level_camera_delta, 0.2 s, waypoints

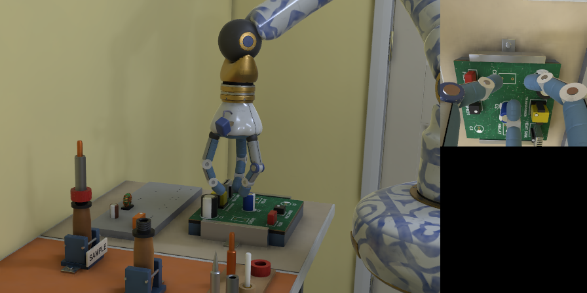R 32 363 1180, -2 100 -9, -70 5 71, 30, tips 0 -23 147, 20 11 147, -20 12 147. Base. Camera 455, 1 24 97, 100 -2 0

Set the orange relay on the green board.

R436499503504501500501t500500500i500500500m500500500 B500500500
